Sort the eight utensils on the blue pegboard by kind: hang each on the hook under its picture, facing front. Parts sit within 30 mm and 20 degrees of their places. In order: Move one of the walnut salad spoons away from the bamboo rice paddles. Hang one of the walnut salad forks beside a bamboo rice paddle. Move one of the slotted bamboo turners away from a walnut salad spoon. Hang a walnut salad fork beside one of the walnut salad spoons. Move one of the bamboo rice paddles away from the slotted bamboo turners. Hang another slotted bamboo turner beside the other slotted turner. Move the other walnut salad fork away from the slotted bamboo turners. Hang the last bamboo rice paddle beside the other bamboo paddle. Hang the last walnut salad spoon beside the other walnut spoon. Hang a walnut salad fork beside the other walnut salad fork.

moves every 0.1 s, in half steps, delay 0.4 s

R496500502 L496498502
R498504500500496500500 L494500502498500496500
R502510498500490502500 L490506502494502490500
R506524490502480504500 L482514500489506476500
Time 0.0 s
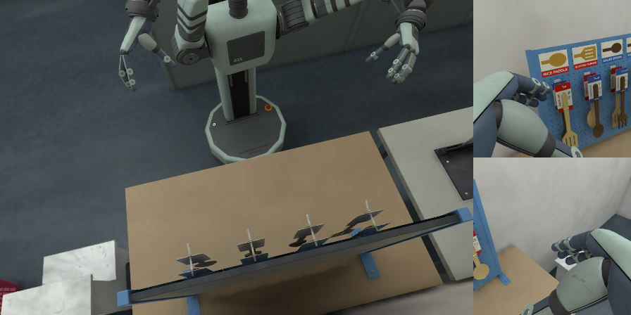C565 R440619358541573445417505444081t513490603i518589604m503590605r489590602e454625448 L572641378434562457478539589081t513510603i518411604m503411605r489410602e596658481

R514540484504468506500 L474522499483508462500
R521556474504454508500 L466530499477510449500
R527568469504440510500e485500476 L460536499473512443500
R531578467504432510500e469496473 L458538499471514441500
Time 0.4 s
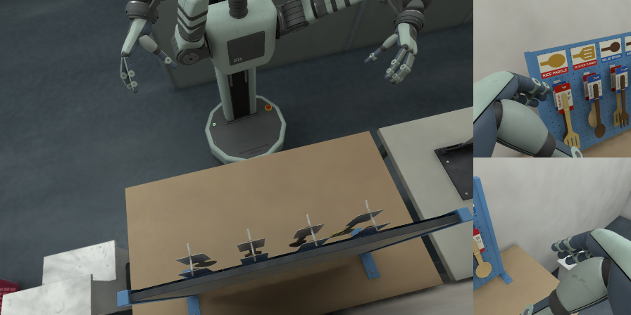C565 R440620358543573447420504441081t513490603i518589604m503590605r489590602e454625448 L571642378437564456480542589081t513510603i518411604m503411605r489410602e596658481

R535582467504430512500e461496465 L458540499471514439500
R539582471500432514500e463498461 L460540499471514439500
R545584475494432516500e471504457 L460542501471514439500
R548582483486432516500e479506462 L460542501471514439500
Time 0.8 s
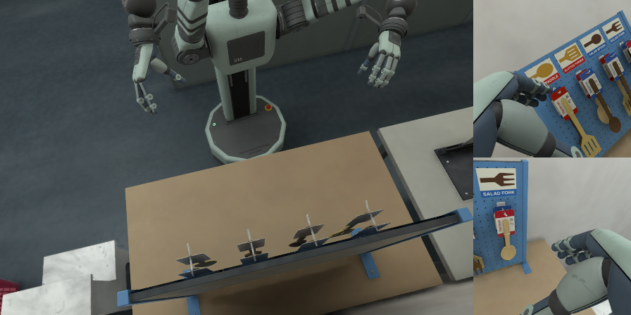C565 R446633352553578467446502416081t513490603i518589604m503590605r489590602e454626444 L566650377459575448506559580081t513510603i518411604m503411605r489410602e597659483

R550582489480434514500e487510464 L460542501471514439500
R552578497472436513500e493508470 L460542501471512439500
R556576503466436513500e499510472 L460544501471512439500
R556570509462440515500e498508478 L462544501471514439500
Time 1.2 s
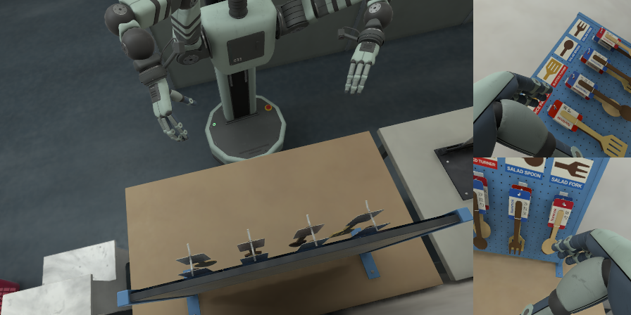C565 R454648348556582490486498401081t513490603i518589604m503590605r489590602e447625437 L559657376484575436536565567081t513510603i518411604m503411605r489410602e598660485

R554562513458446515500e496506486 L464546499471514439500
R550552515454450515500e500504490 L464546499471514439500
R546542517452454515500e506504492 L462546499471514439500
R544536519450458517500e506502498 L464544499473512441500
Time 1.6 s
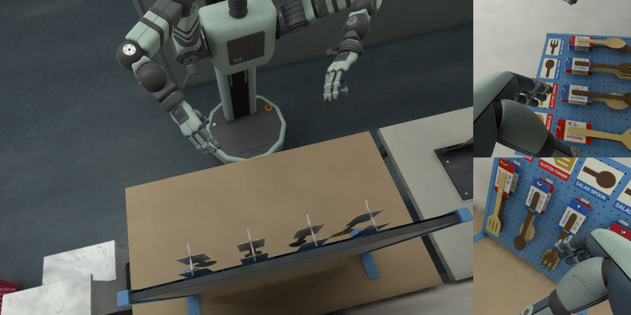C565 R467667347549587499538478410081t513490603i518589604m503590605r489590602e445627431 L551667375511560420571551548081t513510603i518411604m503411605r489410602e598661485

R541532523444460517500e512502502 L470542499475512447500
R539526525438462519500e516500508 L476532501481510458500
R537520525433466523500e512498514 L484520502487506472500
R531514523431470522500e510496518 L490508502492502484500
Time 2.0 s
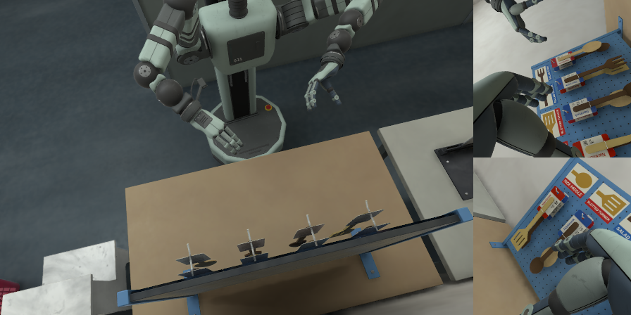C565 R477678349541590485568459439081t513490603i518589604m503590605r489590602e445628429 L544676374523534409592523532081t513510603i518411604m503411605r489410602e598662482

R523508523433474523500e502494518
R520506520435478523500e506494516
R516502516435482523500e506496512
R516502516433482523500e496496510
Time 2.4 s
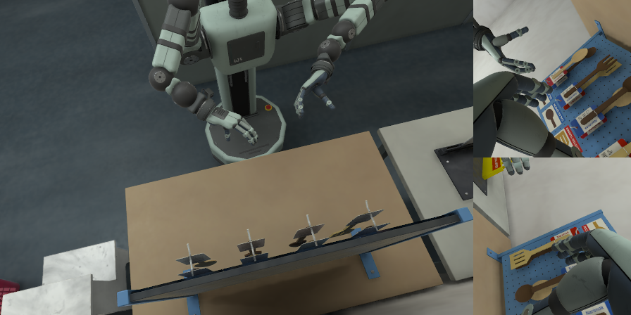C565 R485683353536582456585452480081t513490603i518589604m503590605r489590602e448628431 L540681373525516404597501525081t513510603i518411604m503411605r489410602e598662478

R512500514433484523500e494498504
R510498514434486521500e494500498
R508498514434488521500e480498490
R506498510444490519500e476500485
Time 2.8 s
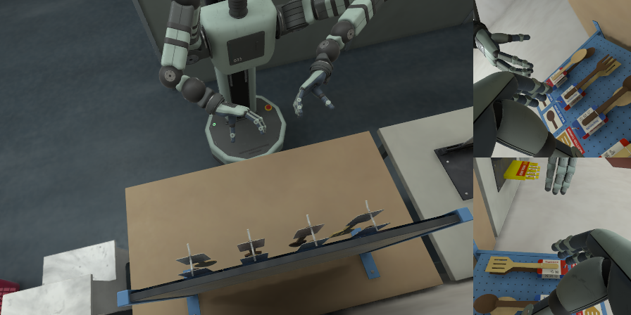C565 R489683355533560427593465514081t513490603i518589604m503590605r489590602e449626435 L540681374525515404597500525081t513510603i518411604m503411605r489410602e598662478

R504498506460492513500
R502498504478496508500 L498500502
hold
R498498504
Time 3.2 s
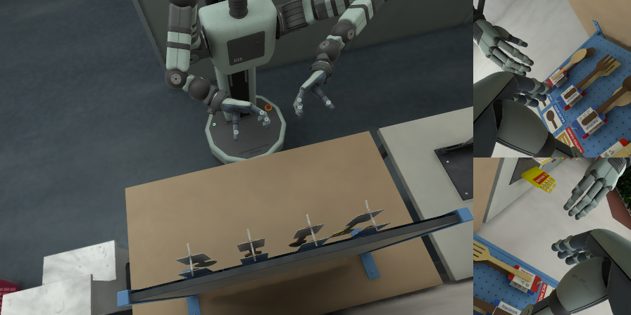C565 R492682358535526410594490533081t513490603i518589604m503590605r489590602e446626436 L540681373525515404597500525081t513510603i518411604m503411605r489410602e598662478

hold
hold
hold
hold
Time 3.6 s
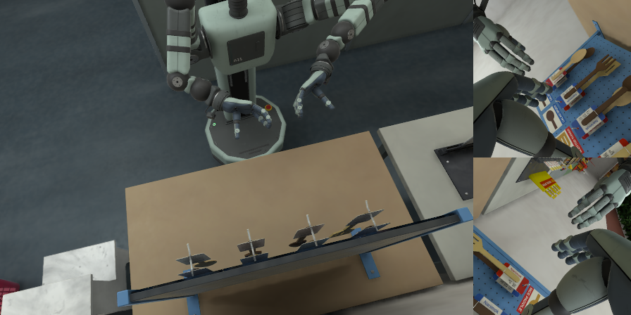C565 R493682358536515408593500536081t513490603i518589604m503590605r489590602e445626434 L540682373525515404597500526081t513510603i518411604m503411605r489410602e598662478

R496498502 L496498502
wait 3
B501500500
B506498499
B516494496
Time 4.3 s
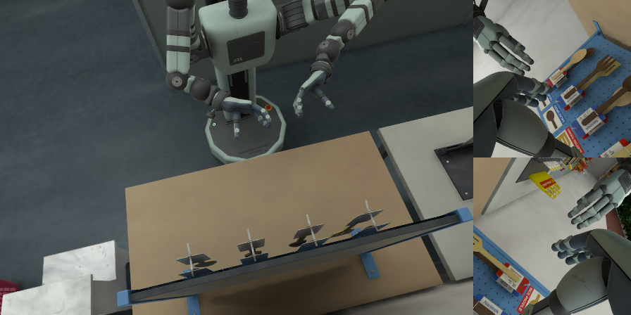C565 R492681358536515408593500536081t513490603i518589604m503590605r489590602e444626434 L540682373525515404597500526081t513510603i518411604m503411605r489410602e598662477

B528489494
R496504492500498500500 B539486491
B547483490
B552481488
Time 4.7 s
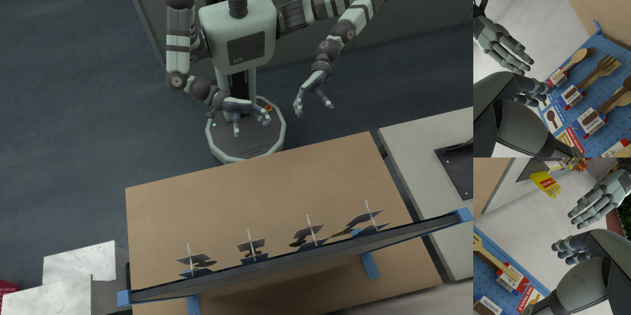C565 R492681357536515408593500536081t513490603i518589604m503590605r489590602e444626433 L540681373525515404597500525081t513510603i518411604m503411605r489410602e598662477

B555479488
B556479488
B553480489
B549482489
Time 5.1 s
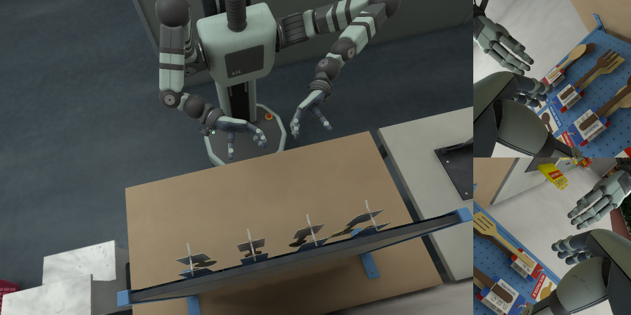C565 R488682338534515407594500534081t513490603i518589604m503590605r489590602e442626418 L536682352523515404597500523081t513510603i518411604m503411605r489410602e597662458

B542485490
B533488492
B522492495
B511496498
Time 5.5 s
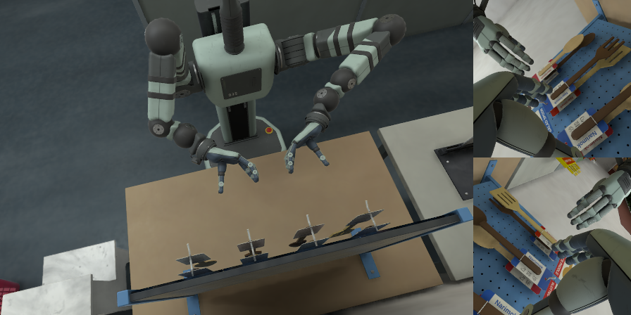C565 R481682313531515406595500531081t513490603i518589604m503590605r489590602e438626395 L530682326519515403598500519081t513510603i518411604m503411605r489410602e595662430

hold
hold
hold
hold
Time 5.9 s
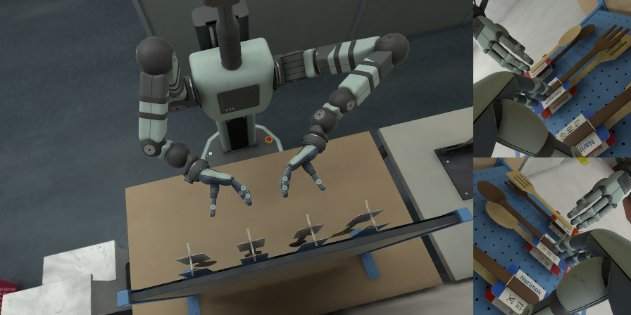C565 R477682300529515405596500529081t513490603i518589604m503590605r489590602e435626381 L526682311517515403598500517081t513510603i518411604m503411605r489410602e593662412

hold
hold
hold
hold
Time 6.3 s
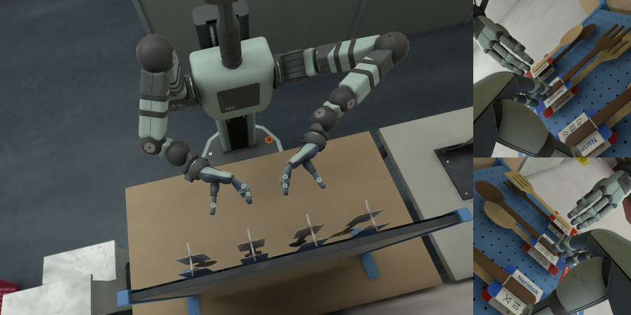C565 R478681301529515405596500529081t513490603i518589604m503590605r489590602e435626380 L526681313517515403598500517081t513510603i518411604m503411605r489410602e593662411

hold
hold
R502500496 L496500494
R508500488 L494500486
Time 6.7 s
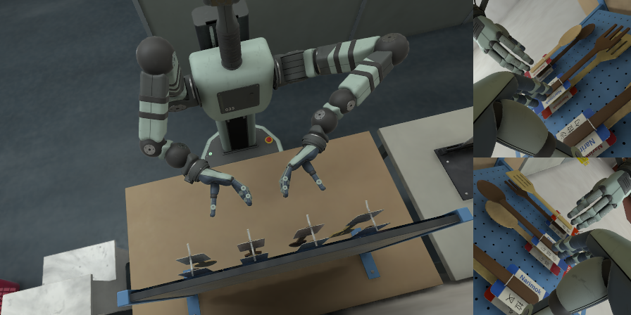C565 R477681300529515405596500529081t513490603i518589604m503590605r489590602e435626380 L526682312517515403598500517081t513510603i518411604m503411605r489410602e593662411

R519502476 L491500470498500500500
R529504465 L489500456
R537506451498500498500 L487502438496500500500
R539504443 L488502430
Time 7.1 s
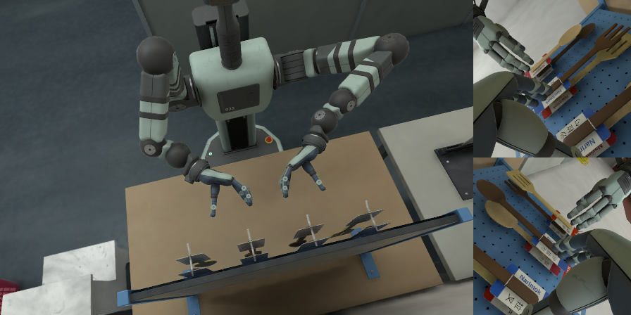C565 R478681300529515405596500529081t513490603i518589604m503590605r489590602e436626380 L526682311517515403598500518081t513510603i518411604m503411605r489410602e592662410

R535504445 L491502434
R525502455 L495498446498500498500
R515500470 L499496466
R504498482498502500500 L500496482498500500500
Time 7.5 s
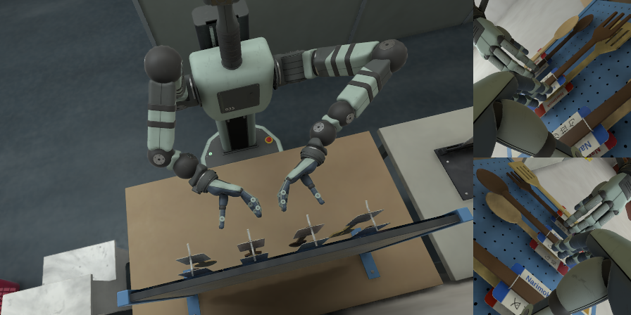C565 R485682291529514405596500529081t513490603i518589604m503590605r489590602e440629375 L524682300517513402598501518081t513510603i518411604m503411605r489410602e589660403

R500498492 L500498492
hold
hold
R498498502
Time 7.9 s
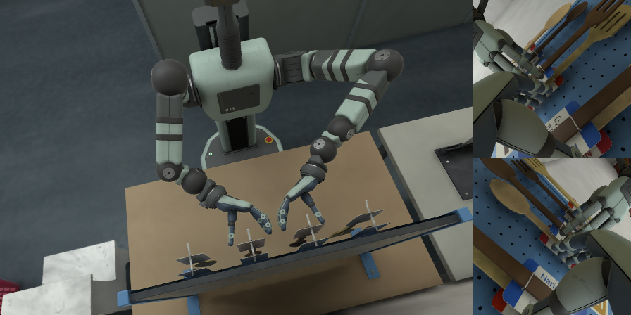C565 R490683282529514405596499529081t513490603i518589604m503590605r489590602e443633369 L523682290518513402598500518081t513510603i518411604m503411605r489410602e584660394

L500498502
R500498496 L502498496
R502498488t500502501i500498501m500498500r500498500 L504498488t500499501i500502501m500502500r500502500
R504500478t500505501i500495501m500495500r500495500 L504498478t500496501i500505501m500505500r500505500
R505500472t500504501m500495500r500495500 L505500472m500505500r500505500
R505498474500498500500t500504500i500495500m500495500r500495500 L505500476t500494501i500505500m500505500r500505500
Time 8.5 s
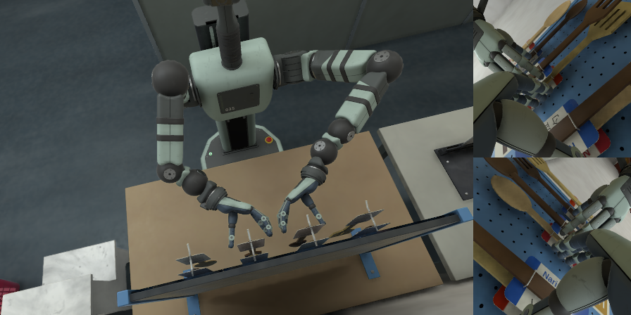C565 R490683281528513405596500529081t513490603i518589604m503590605r489590602e443633368 L524682289517512402598500518081t513510603i518411604m503411605r489410602e584660393

R502498482t500506500i500495500m500495500r500495500 L502498484t500493500i500505500m500505500r500505500
R500496492500500500500i500495500m500495500r500495500 L500496492i500505500m500505500r500505500
Rt500505500i500495500m500495500r500495500 Lt500496500i500505500m500505500r500505500
Rt500506500i500495500m500495500r500495500 Lt500494500i500505500m500505500r500505500
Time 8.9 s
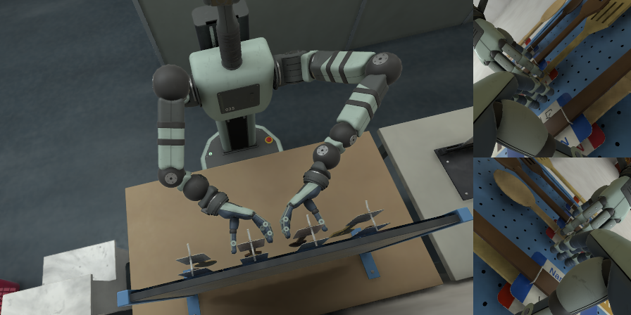C565 R491683277529513405596500529078t513494604i518584605m503585605r490585602e444635365 L525682285518512402598500518080t513507604i518416605m503415605r490414602e582660391

Rt500506500i500495500m500495500r500495500 Lt500494500i500505500m500505500r500505500
Rt500506500i500495500m500495500r500495500 Lt500495500i500505500m500505500r500505500
Rt500505500i500495500m500495500r500495500 Lt500495500i500505500m500505500r500505500
Rt500501500i501500500m500495500r500495500 Lt500499500i500499500m500505500r500505500
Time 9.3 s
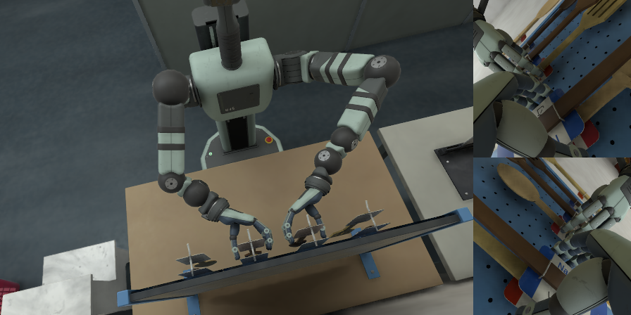C565 R491683274529514405596500529066t513500604i518578605m503580605r490579602e443636363 L525682282518513402598500518066t513500604i518422605m503421605r490420602e581660390

Ri500501500m500495500r500495500 Li500499500m500505500r500505500
Rm500495500r500495500 Lm500505500r500505500
Rm500495500r500496500 Lt500499500m500502500r499500500
Rt500507500i500496500m500499500 Lt500493500i500504500r500501500
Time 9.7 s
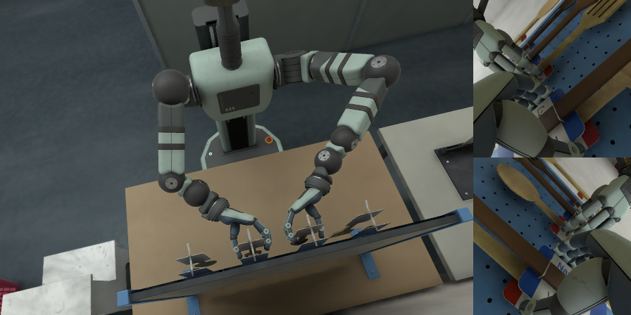C565 R492683274529514405596500529055t513506604i518573605m503573605r490573602e443636363 L526682282518512402598500518055t513495604i518427605m504427605r490427602e581660390

Rt500513499i500493500m500500499 Lt500487499i500507500m500501499r500502500
Rt501517499i500491500m500499499r500498500 Lt501483499i500509500m500503499
Ri500491500r500497500 Lt501486499i500509500r500503500
Rt500515499i500488500m500496500r500496499 Lt500485499i500512500m500505500r500504500
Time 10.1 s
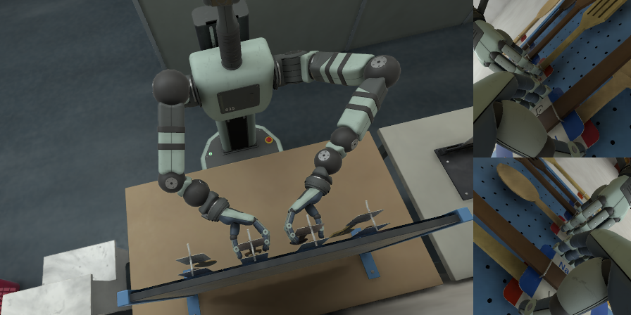C565 R492683274529514405596500529053t513505604i518574605m504567605r490568602e443636363 L525682282518513402598500518053t513495604i518426605m504432605r489431602e581660389

Rm500496500
hold
hold
R498498510 L498496510e506508500
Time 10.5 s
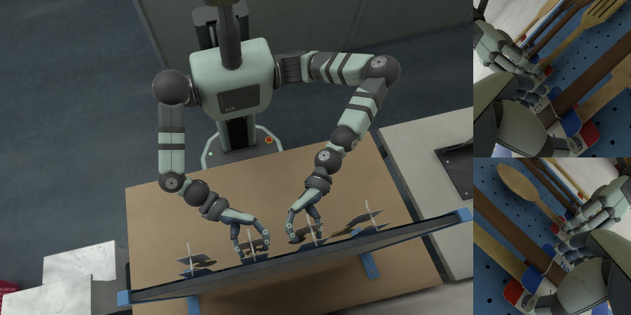C565 R492683274529514405596500529046t513511604i518572605m504566604r490568602e443636363 L526682282518512402598500518046t513489604i518428605m504434604r489431602e581660390

R496496518 L496496518e508506506
R493492526 L493492526
R491488530 L493488530
R489484532 L491482532
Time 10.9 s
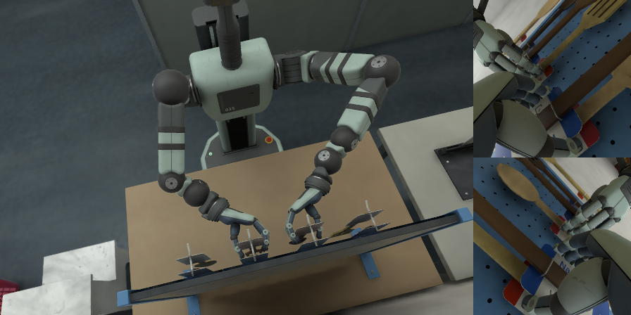C565 R492683274529514405596500529045t513510604i518571605m504565605r489567601e443636363 L525682282518512402598500518045t513490604i518429605m504435605r489432602e581660390

R491484534 L491484532
R495486536 L495484536
R503488538 L503488538
R523492537 L523492537
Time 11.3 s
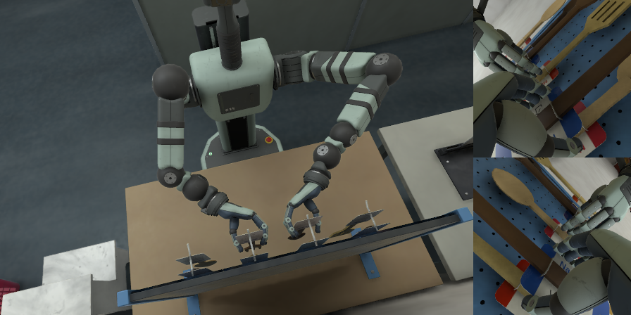C565 R491682278529514405596500529045t513510604i518571605m504565605r489567601e443634367 L525681286518512402598500518045t513490604i518429605m504435605r489432602e583660392

R547496535e513492528 L549496533
R573502532502500502500e506492522 L575500530
R589500528e500494514 L591502526
R595500524e500498502 L595502524
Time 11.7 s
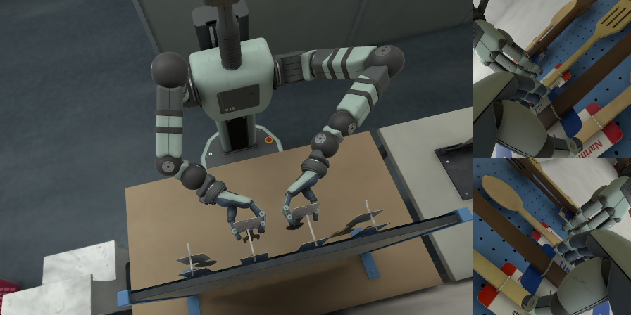C565 R490679285529514405596500529045t513510604i518571605m504565605r489567601e444631373 L524678293517512402598500518045t513490604i518429605m504435605r489432602e585659397

R592502522e500504492 L591502524502502500500
R576502512500500502500e504508480 L578500520
R556500499e505512474 L562502515
R532498489e501512472 L542500511
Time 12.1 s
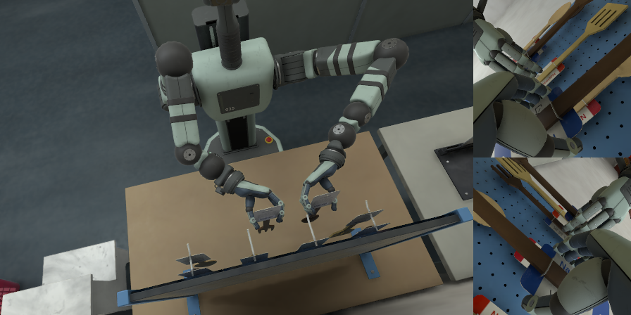C565 R501679291529515405596500529045t513510604i518571605m504565605r489567601e446629378 L536678299518512402598500518045t513490604i518429605m504435605r489432602e593664408

R514500486e497512474 L524500509
R502500490e498508482
Re500504492
hold
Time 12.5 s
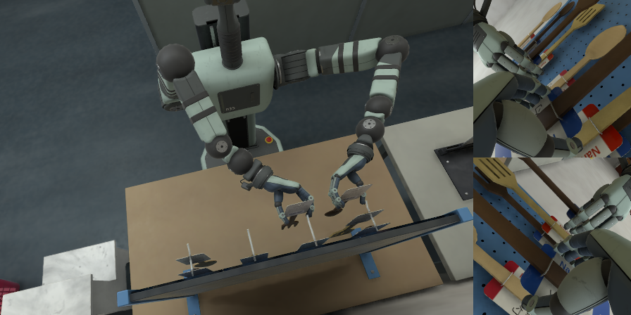C565 R521680294529515405596501529045t513510604i518571605m504565605r489567601e446630376 L555679303516513402599501517045t513490604i518429605m504435605r489432602e598671418

L498498502
hold
R496500496
R496500490
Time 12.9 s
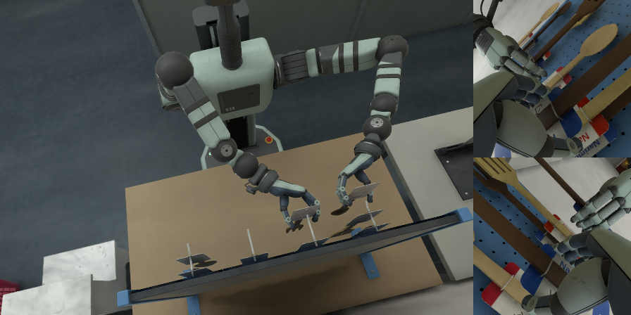C565 R523680291529515405596501529045t513510604i518571605m504565605r489567601e445631373 L559679304516513402599500517045t513490604i518429605m504435605r489432602e599673420

R498500488
R500500490
R500500492
R500500492
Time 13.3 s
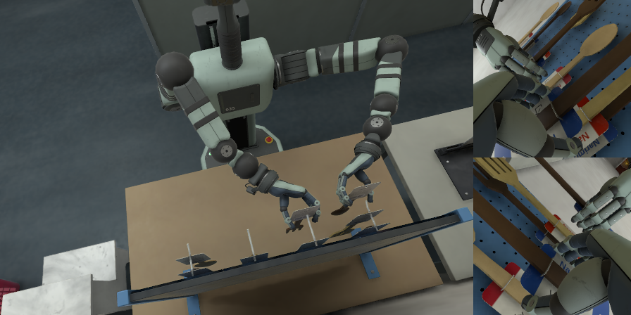C565 R523680291529515405596501529045t513510604i518571605m504565605r489567601e446631372 L559679304516513402599500517045t513490604i518429605m504435605r489432602e599673420

R498500492
R498502492
hold
hold
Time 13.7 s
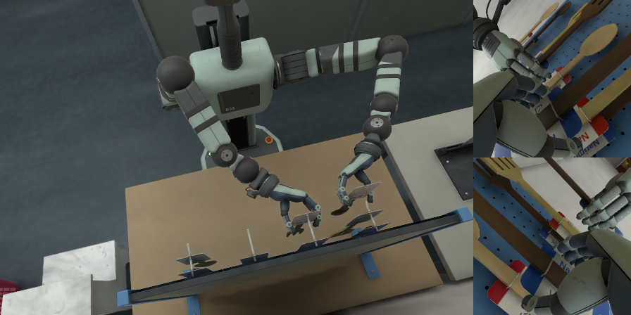C565 R523681288529515405596501529045t513510604i518571605m504565605r489567601e446633370 L559679304516513402599500517045t513490604i518429605m504435605r489432602e599673420

hold
hold
hold
R498502498
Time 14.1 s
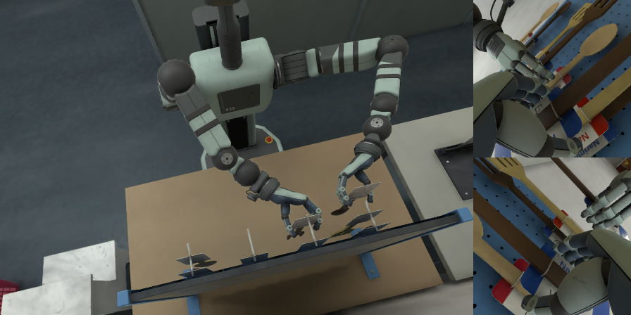C565 R524681287529515405596501529045t513510604i518571605m504565605r489567601e446634369 L559679304516513402599500517045t513490604i518429605m504435605r489432602e599673420

R500506492
R502506484502502500500
R502504478504502500500t500511499i499491500r500498501
R502502480506500500500t500504500i500497500m500499500r500499500
R500502484t500499500i501500500m500501500r500500499
R498500492502500500500i500501500r500501499
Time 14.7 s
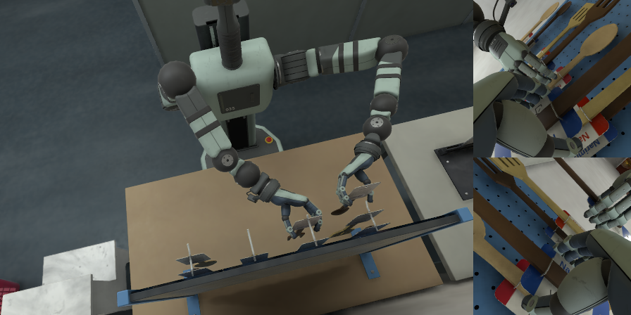C565 R524682285529515405596501529045t513510604i518571605m504565605r489567601e447634368 L559679304516513402599500517045t513490604i518429605m504435605r489432602e599673420

Rm500501500r500501500
Rt500501500i500501500m500501500r500501500
Rt500498500i500503500m500503500r500503500 Lt501485498i499511499r500504500
R498498502t500494500i500507500m500509500r500508501
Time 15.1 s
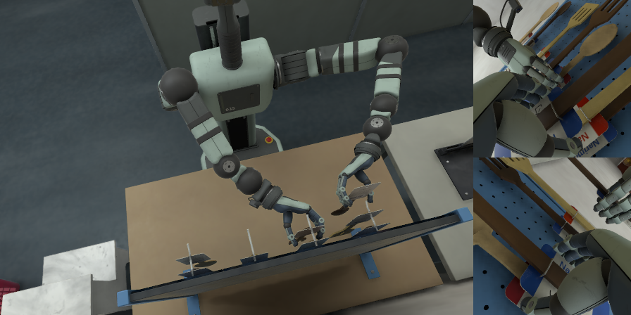C565 R525683281528518406596501529048t513508604i518573605m504565605r489567601e448636365 L559679304516513402599500517045t513490604i518429605m504435605r489432602e599673420

Rt500489500i500511500m500513500r500511501
Rt500488500i500508500m500514500r500511500
R496498504t500489499i500508498m500513500r500510500
R496498510t500492499i500504499m500511500r500510500
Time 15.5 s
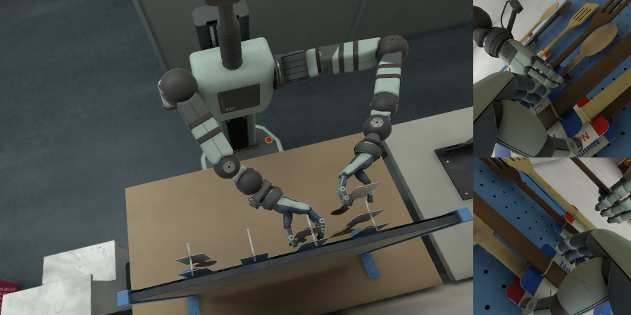C565 R525683281528518406596501529052t513507604i518576605m503568605r489570601e448637365 L559679304516513402599500517044t513489604i518429605m504435605r489433602e599673420

R494498520r500508500
R489498534
R485498546
R477498551
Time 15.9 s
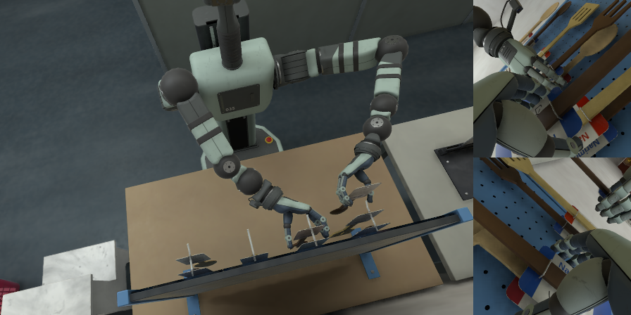C565 R525683281528518406596501529077t513494604i518586605m503583605r489582602e448637365 L559679304516513402599500517044t514489604i517430605m504436605r489433602e599673420

R467498551
R449498535498500498500
R434500515e452488499 Lt499485499r501504499
R416500492498500498500
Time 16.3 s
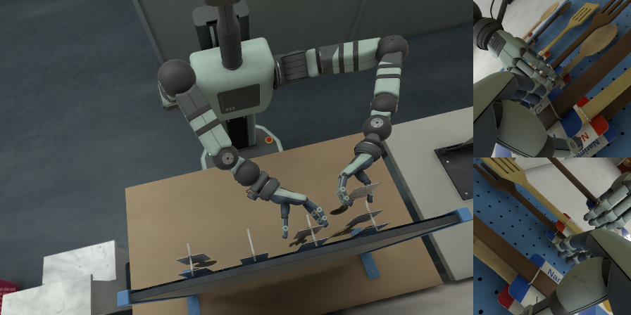C565 R523683288528518406596501529081t513490603i518589604m503590605r489590602e447634369 L559679304516513402599500517044t514489604i517430605m504436605r489433602e599673420

R404502480498500498500
R403502474496500498500
R413502472
R433500462
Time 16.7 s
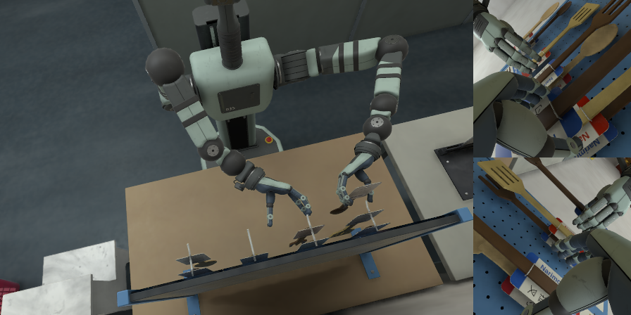C565 R512683294528517406596500529081t513490603i518589604m503590605r489590602e440629373 L559679304516513402599500517044t514490604i517430605m504436605r489433602e599673420

R457500453498500500500
R481498446
R497500444
R503498458
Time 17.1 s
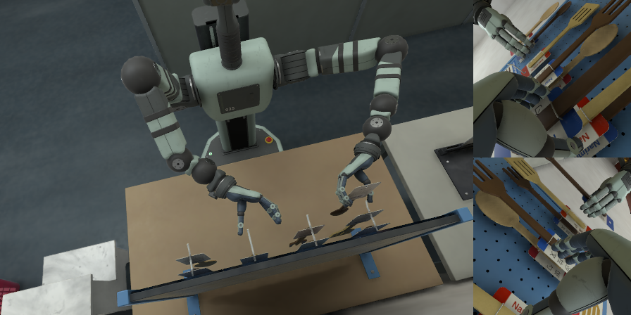C565 R494683288528515405596500529081t513490603i518589604m503590605r489590602e426630369 L559679304516513402599500517044t514490604i517430605m504436605r490434602e599673420

R503498476
R500498492
hold
R498498502 Lt498484498i500509500m500502499r500502500
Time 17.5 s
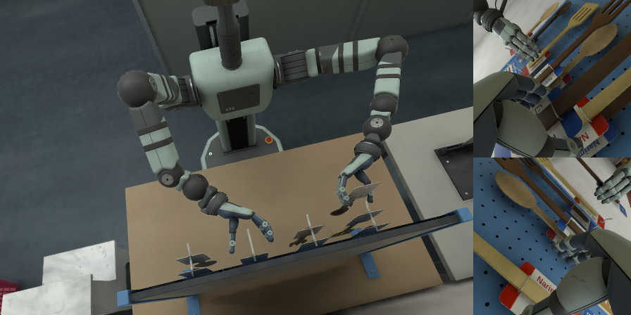C565 R491684277528514405596500529081t513490603i518589604m503590605r489590602e423634362 L559679304517513402599500517044t514490604i517430605m504436605r490434602e599673420

hold
R498498500
R500498494
R502496486498502498500t500501500i500496501m500498500r500498500
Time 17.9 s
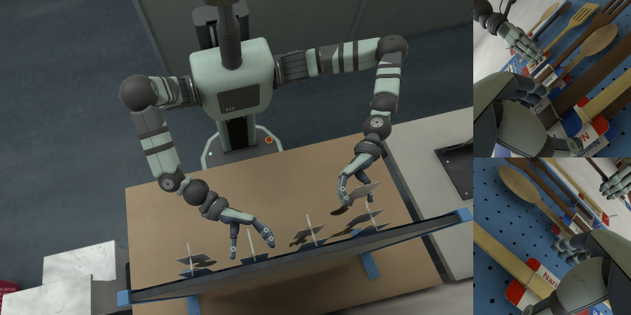C565 R491683274528514405596500529081t513490603i518589604m503590605r489590602e424635360 L559679304516513402599500517044t513490604i517430605m504436605r490434602e599673420

R505496476t500504501i500493501m500494500r500495500
R507496472t500505501i500493501r500495500
R505496474t500507501i500495500m500494500r500495500 Lt501485499i500510500
R502498482t500507501i500496500m500494501r500495500
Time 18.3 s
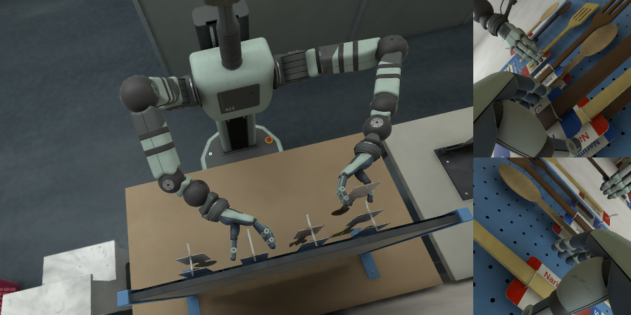C565 R491683273528514405596500528081t513490603i518589604m503590605r489590602e424636360 L559679304516513402599500517044t512489604i517429605m504436604r490433602e599673420

R500498492t500505500i500496500m500494500r500495500
Rt500504500i500496500m500495500r500495500
Rt500504500i500496500m500495500r500495500
Rt500504500i500496500m500495500r500495500
